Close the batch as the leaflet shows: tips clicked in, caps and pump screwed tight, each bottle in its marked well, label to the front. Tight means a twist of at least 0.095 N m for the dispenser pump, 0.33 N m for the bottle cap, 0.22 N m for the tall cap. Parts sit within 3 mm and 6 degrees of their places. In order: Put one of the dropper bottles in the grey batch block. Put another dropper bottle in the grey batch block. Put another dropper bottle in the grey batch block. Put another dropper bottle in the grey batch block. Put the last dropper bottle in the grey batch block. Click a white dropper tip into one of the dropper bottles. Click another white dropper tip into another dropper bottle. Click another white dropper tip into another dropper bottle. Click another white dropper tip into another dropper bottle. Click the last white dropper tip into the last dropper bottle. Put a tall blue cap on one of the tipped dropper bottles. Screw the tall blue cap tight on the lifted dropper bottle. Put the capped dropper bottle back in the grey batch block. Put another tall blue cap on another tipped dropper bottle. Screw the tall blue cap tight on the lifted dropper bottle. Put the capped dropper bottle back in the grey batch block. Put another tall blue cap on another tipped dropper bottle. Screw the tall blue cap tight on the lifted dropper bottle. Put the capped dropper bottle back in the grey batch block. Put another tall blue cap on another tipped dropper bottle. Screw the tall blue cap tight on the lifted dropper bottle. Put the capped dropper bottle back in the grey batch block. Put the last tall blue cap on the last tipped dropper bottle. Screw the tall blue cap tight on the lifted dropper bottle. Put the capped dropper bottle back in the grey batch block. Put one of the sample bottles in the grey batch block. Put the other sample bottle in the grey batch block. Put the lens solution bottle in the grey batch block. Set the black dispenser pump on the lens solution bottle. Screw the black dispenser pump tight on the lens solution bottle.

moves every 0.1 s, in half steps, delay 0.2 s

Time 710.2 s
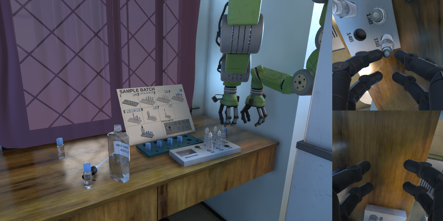C514 R612588538504599512568506427045t518469646i518531647m482531646r482469647e627523456 L573582518500600500477500597016t519517647i518484646m482485646r482515646e554510444

R467504587583440472500 L454464489500464500500
R444476574582436478500 L424484484500448500500
R431462556577434483500 L404504480500440500500
R437464528561444488500 L415512481499448502500
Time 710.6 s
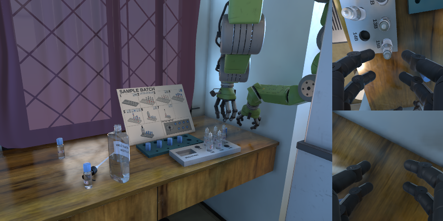C514 R610594558508576564592519466046t518469646i518531646m482531646r482469647e629527448 L566574517500600501459499591037t519527647i518474647m482474647r482526647e552510441

R452472504543454491500 L435508486499460502500
R464478494534462496500 L448506488499466502500
R467480494531464496500 L449506489500468500500
R476488489527468496500 L452506488500470500500
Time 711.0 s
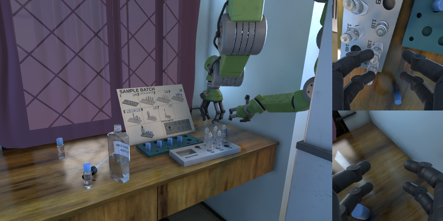C514 R597587564484547587598516509046t518469646i518531646m482531646r482469647e631528443 L550576513500600501430499571038t519527647i518473647m482473647r482527647e546513436

R490492481522474496500 L454506489500472500500
R496496473519474499500 L456506490499474502500
R497498471516474500500 L457506491499474502500
R497500471516476500500 L458506489500474500500
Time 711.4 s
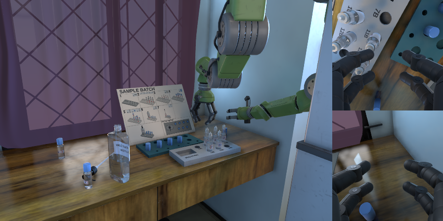C514 R593584561467532589594509532046t518469646i518531646m482531646r482469647e631525442 L540577511500600500416500554038t519527647i518473647m482473647r482527647e542514434

R511508458517476502500 L443506488500464500500
R541518429517474507500 L418510483500448500500
R561526399516472513500 L396514478500436500500
R561520383514474521500 L388516476500432500500
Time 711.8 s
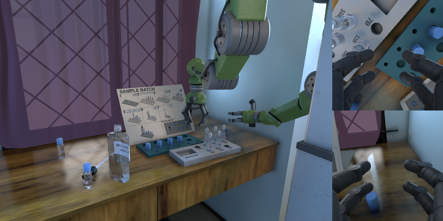C514 R594585554451521585587505549046t518469646i518531646m482531646r482469647e630523441 L529579509500600500405500533038t519527647i518473647m482473647r482527647e539515433

R536508378514470525500 L388514476501430503500
R496494380514458524500 L388514476499430502500
R464488385516442517500 L387516478499430502500
R444488388516428509500 L387514478499432502500
